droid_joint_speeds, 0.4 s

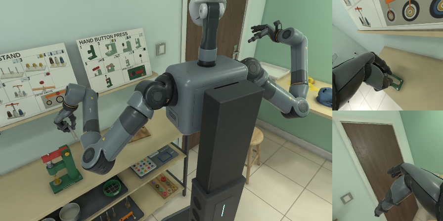R joints -36 38 82 121 -78 62 -143, 315 -502 637, 78 46 -42, 59 -75 29, 96, tips 17 -13 122, 29 106 123, 6 107 125, -18 107 121. L joints -18 50 16 124 28 -99 80, 403 521 297, 2 -17 -99, -29 -94 16, 7, tips 17 -34 123, 24 -58 124, 6 -56 124, -13 -42 57. Torso joints 808. Base. Camera -571 483 946, 75 -38 -54, -46 -89 -1

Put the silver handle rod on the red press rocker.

[0.00, 0.00, 0.00, 0.00, 0.00, 0.00, 0.00, 0.00, 0.000, 0.000, 0.000, 0.000, 0.000, 0.000, 0.000, 0.000, 0.000, 0.000, 0.000, 0.000, -0.08, 0.00, 0.54, -0.38, 0.20, 0.01, -0.28, 1.00, 0.000, 0.000, 0.000, 0.000, 0.000, 0.000, 0.000, 0.000, 0.000, 0.000, 0.000, 0.000, 0.001, 0.000, 0.000, 0.000]
